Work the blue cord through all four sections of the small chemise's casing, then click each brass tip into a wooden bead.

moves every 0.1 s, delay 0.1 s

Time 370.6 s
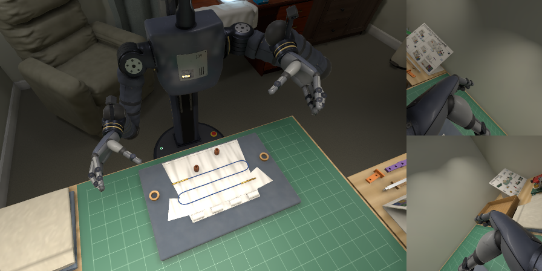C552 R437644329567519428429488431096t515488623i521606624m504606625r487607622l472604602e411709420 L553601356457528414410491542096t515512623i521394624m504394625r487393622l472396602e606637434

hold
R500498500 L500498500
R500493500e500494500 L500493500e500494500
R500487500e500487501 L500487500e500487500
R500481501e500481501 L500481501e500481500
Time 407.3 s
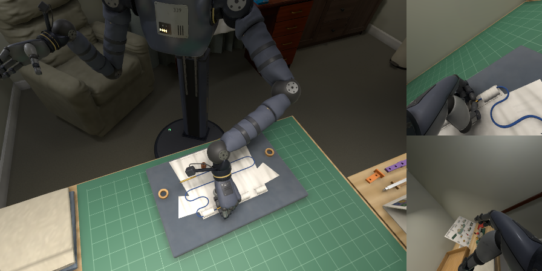C552 R361604389515519403402488482096t515488623i521606624m504606625r487607622l472604602e390669479 L510700323490599496461500592000t518463606i519446608m506457574r490460566l478461560e566633398

L492500496t500495500i500505499
L493501497t500495500i500505500
L495502498t500496500
L498502499t500498499i501503499
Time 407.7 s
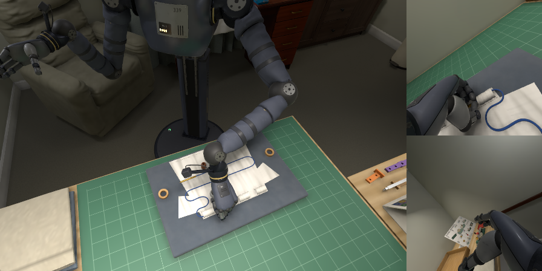C552 R361604389515519403402488483096t515488623i521606624m504606625r487607622l472604602e390669479 L507700321490599496461500592000t518462607i519447608m506457574r490460566l478461560e563634397

Lt500497499i501505498
Lt500497500
L501500501t500496500
L506500503t500499499i500502499
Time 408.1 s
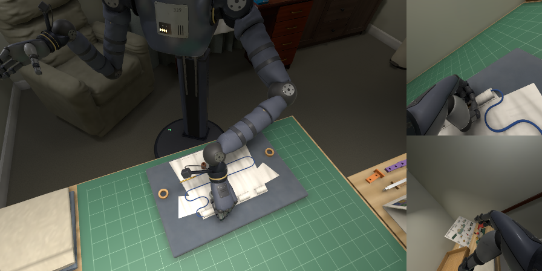C552 R361604389515519403402488482096t515488623i521606624m504606625r487607622l472604602e390669479 L506701321490599496461500592000t518461607i519448608m506457574r490460566l478461560e563634397

L510500505t500497498i500504498l501500499
L509500504t500499498i500501498
L504499501t500503499i499495499
Lt500505499i499491499
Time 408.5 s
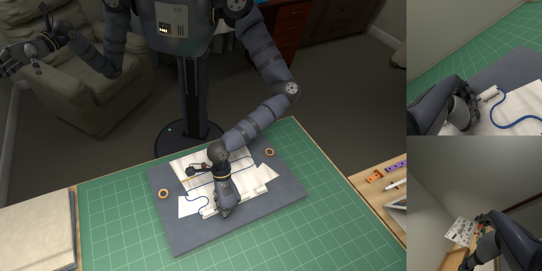C552 R361604389515519403402488482096t515488623i521606624m504606625r487607622l472604602e390669479 L510701323490599496461500592000t518461607i519448608m506457574r490460566l479461559e566634398

L498498499t500506500i499491500
L496498499
L495499498t500496501i500504501
L496501498t500496500i500505500
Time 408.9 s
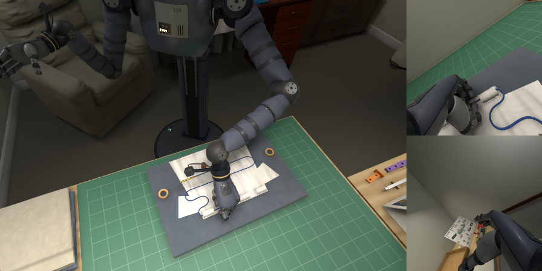C552 R361604389515519403402488483096t515488623i521606624m504606625r487607622l472604602e390669479 L509700322490599496461500592004t517467606i518439608m506457574r490460566l479461559e565634398

L496502498t500496500
L498502499t500498500i501506500
L500501500i501505500
Li501505500
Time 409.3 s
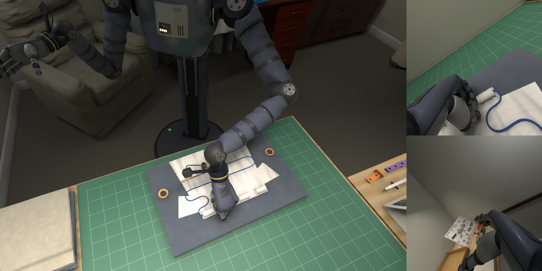C552 R361604389515519403402488482096t515488623i521606624m504606625r487607622l472604602e390669479 L507701321490599496461500592000t518462606i519445608m506457574r490460566l479461559e563634397

L501500501t500497500i501505499
L505500502t500496500i500505499
L508500503
L506500503t500499499i500501499
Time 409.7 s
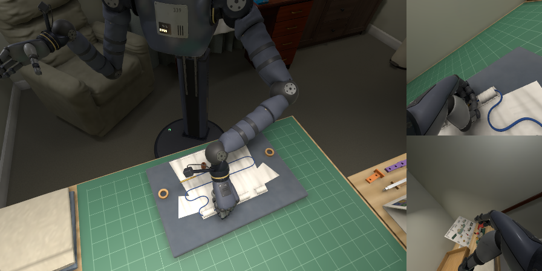C552 R361604389515519403402488482096t515488623i521606624m504606625r487607622l472604602e390669479 L509700322490599496461500592000t517461607i519449609m506457574r490460566l479461559e564634397

Lt500496497i501505496m500500499
Lt501493495i502508494m500500497r500500497l500500498
Lt501493496i502507495l501500497
Lt500495498i501505497m500500497r500500497
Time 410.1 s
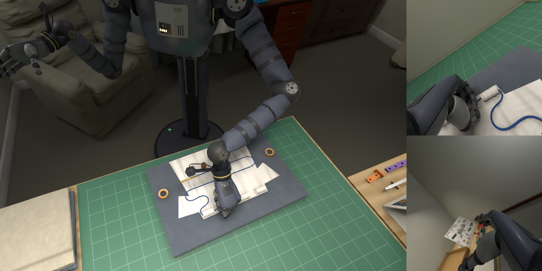C552 R361605389515519403402488482096t515488623i521606624m504606625r487607622l472604602e390669479 L510701323490599496461500592000t517461607i519449608m506457572r490460564l479461558e566634398

Lm500500497r500500497l501500497
Lm500500497r500500497
Lm500500497l500500498
Lm500500497r500499498l500499498
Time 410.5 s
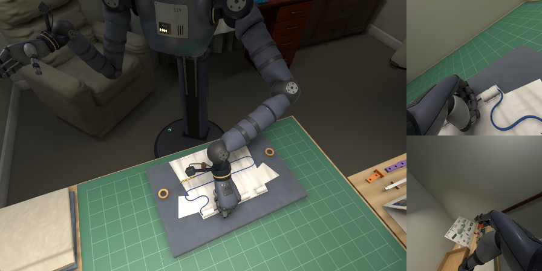C552 R361604389515519403402488482096t515488623i521606624m504606625r487607622l472604602e390669479 L510700323490599496461500592000t517461607i519449608m506457569r491460561l479461555e566634398

hold
Lm500499499
L500499500t500498498i500501498m500500501r499500501l500500501
L499498499t500504499i499494499m500501503r499500502l501501502
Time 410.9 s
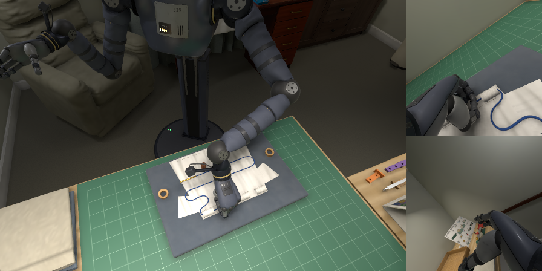C552 R361604389515519403402488482096t515488623i521606624m504606625r487607622l472604602e390669479 L510700323490599496461500592000t517461607i519449608m506456566r491460559l479460553e566634398

L499496499t500507499i499489499m500500507r499499505l500501505
L499495500t500508500i498489500
L501492501i499493500r500500504
L505490502m500500502r500500502l500500502
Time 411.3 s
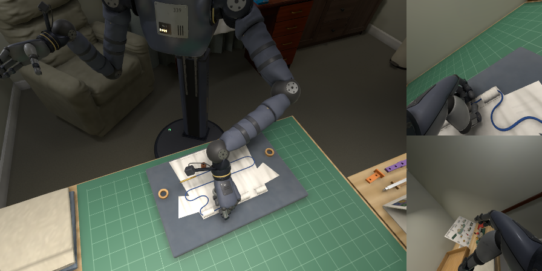C552 R361604389515519403402488482096t515488623i521606624m504606625r487607622l472604602e390669479 L509699323490599496461500592005t517468606i518438608m506457573r490459564l479461558e566633398

L514492506
L522495510m500500501r500500501
L527499512e523489512
L526503511e521489512
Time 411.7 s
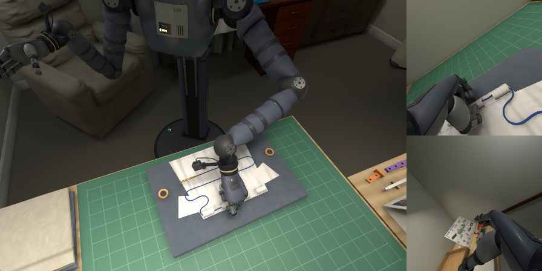C552 R361604389515519403402488482096t515488623i521606624m504606625r487607622l472604602e390669479 L516696325491599496461500592007t517469606i518437607m506457574r490459566l478461560e571631400

L517507508
L508509504
L503507501
hold
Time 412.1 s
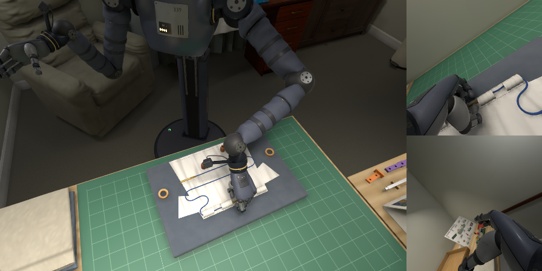C552 R361604389515519403402488482096t515488623i521606624m504606625r487607622l472604602e390669480 L523699328490599496461500592007t517469606i518437607m506457574r490460566l478461560e577628404

hold
hold
L500502499
L500504498t500496500i500504500
L500504498t500495500
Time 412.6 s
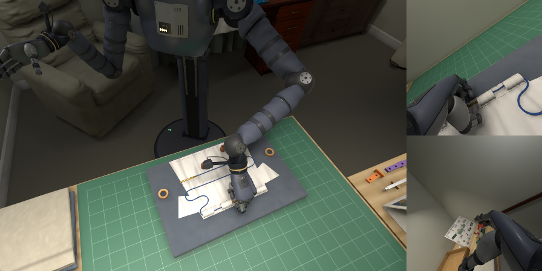C552 R361604389515519403402488483096t515488623i521606624m504606625r487607622l472604602e390669480 L523700328490599496461500592007t517469606i518437607m506457574r490460566l478461560e577629404

L500502499i500505500
L499501500i500505500
Li500505500
Lt500499500i500505500
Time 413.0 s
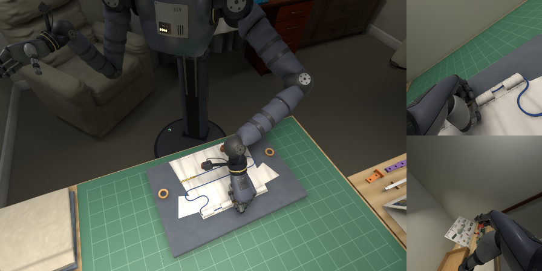C552 R361604389515519403402488482096t515488623i521606624m504606625r487607622l472604602e390669480 L523700327490599496461500592000t517464606i518443608m506457574r490460566l478461560e576630404

L500501500t500498500i500505500
Lt500497500i500504500
L501500501t500501499i500501499
L506500504t501498498i501503497m500500498r500500499l500500499
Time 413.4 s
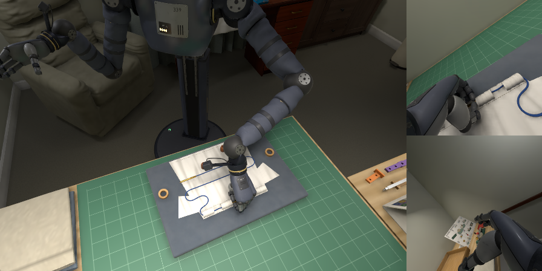C552 R361604389515519403402488482096t515488623i521606624m504606625r487607622l472604602e390669480 L523700327490599496461500592000t517463606i519447609m506457574r490460566l478461560e576630404

L510500506t501499499i501502498r500500498l500500498
L508499505t500499500i500501500m500500499r500500499l500500499
Lt499500501i499499501m500500501r500500501l500500501
L500498500t499502501i499497501
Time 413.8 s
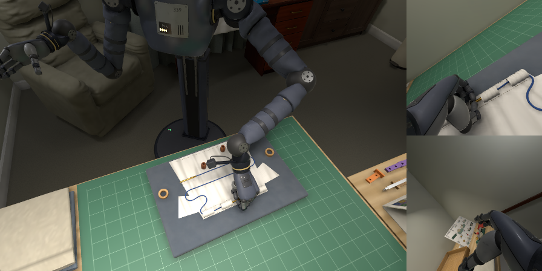C552 R361604389515519403402488482096t515488623i521606624m504606625r487607622l472604602e390669480 L526700329490599496461500592000t518463606i519447608m506456573r490460564l478461558e579629406

L498498499t500504502i500496501
L495499497t500505500i499495500m500500501
L492500496t501495499i501505499l501500500
L493501497t500494499i500506499
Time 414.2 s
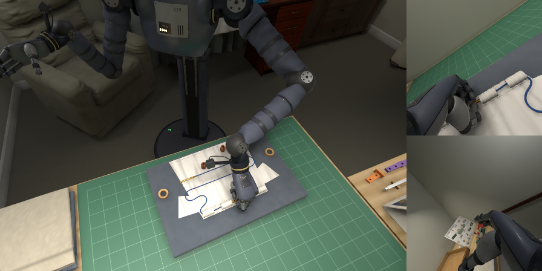C552 R361604389515519403402488482096t515488623i521606624m504606625r487607622l472604602e390669480 L524700329490599496461500592003t517467607i518443608m506456574r490460566l478461560e578629405

L495502499t500496500
L498502499t500502500i500501500
L499502500t501499498i501503498m500500499r500500499l500500499
Lt501496496i501505496m500500497r500500497l500500497
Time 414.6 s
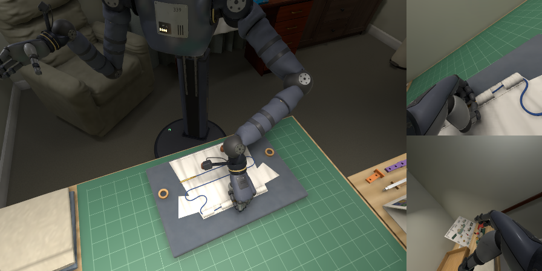C552 R361604389515519403402488482096t515488623i521606624m504606625r487607622l472604602e390669480 L523700328490599496461500592000t517464607i519447608m507457574r490460566l479461560e577630404

L501500501t501496498i501504498l501500497
L506499503t500497499m500500497r500500497
L510499504t500498499i500502499l501500499
L508499504t500499499i500501499m500500501r500500501l499500500
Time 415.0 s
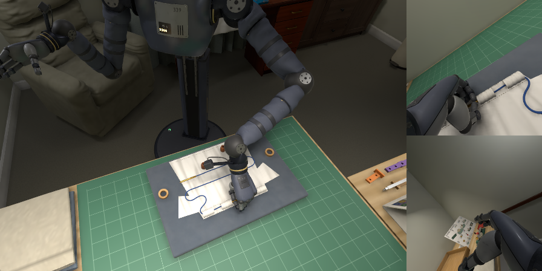C552 R361605389515519403402488482096t515488623i521606624m504606625r487607622l472604602e390669480 L524701329491599496461500592000t518464606i519448608m507457571r490460563l479461557e577629405

L504499502t500501500i500499500l499500501
L501499500t500502500i500497500
L498498499t500504501i499496500
L494498497t500505500i499495500
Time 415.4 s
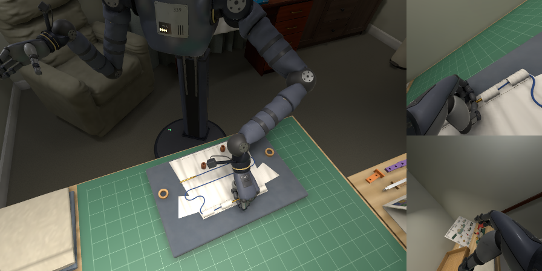C552 R361604389515519403402488482096t515488623i521606624m504606625r487607622l472604602e390669480 L526700329490599496461500592000t518465606i519446608m507457572r490460564l478461557e579629406

L491500496t500496501i500504500m500500502r500500502l501500502
L493502497t500495500i501505500
L496502498t500496500r500500502
L498501499t500498500
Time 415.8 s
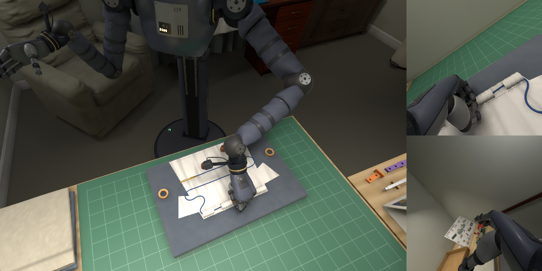C552 R361604389515519403402488483096t515488623i521606624m504606625r487607622l472604602e390669480 L523700328490599496461500592000t517464607i519447608m507457574r490460565l479461559e577630404

L499502500t500500498i500503498
Lt501497498i501505497m500500497r500500497l500500498
L501501501t501497497i501506496l501500497
L506499503t501499499i501503498m500500497
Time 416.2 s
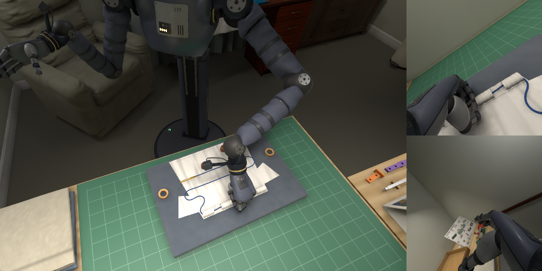C552 R361604389515519403402488482096t515488623i521606624m504606625r487607622l472604602e390669480 L523701328490599496461500592000t518464606i519448608m507456573r490460565l479461559e576630404

L510499505i500502499m500500498
L509499504t500499500i500501500m500500501r500500501l500500501
Lt500501500i500499500
L500498499t500502500i500497500
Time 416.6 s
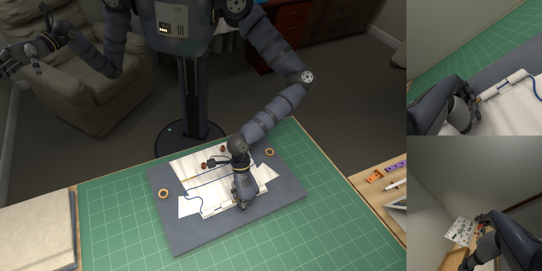C552 R361604389515519403402488482096t515488623i521606624m504606625r487607622l472604602e390669480 L526700329490599496461500592000t518465606i519449608m507457571r490460564l479461557e579629406

L498498498t500504500i500496500l500500501
L494498497i499492500m500500501r500500501
L492500497t500501500i499493500l500500501
L494500498t500499500m500500502r500500501l500500501
